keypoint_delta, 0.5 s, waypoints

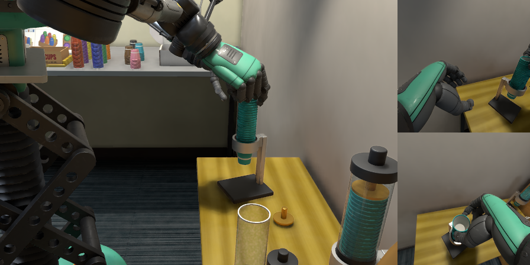R 105 236 728, 24 88 40, 85 1 -53, 23, tips 15 20 124, 15 70 125, 7 45 63, -10 42 56, -22 41 51. L 94 284 916, 22 72 -66, -96 28 -2, 41, tips 15 -19 124, 21 -75 125, 4 -75 125, -12 -76 122, -27 -78 109. Camera 456, 1 39 92, 100 -1 0

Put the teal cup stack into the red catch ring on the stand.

R501497500495501503503501498t500496500i500504500m500499500r500499500l501499501 L500500500504499500496501500t500501500i500500500m500499500r500500500l500500500
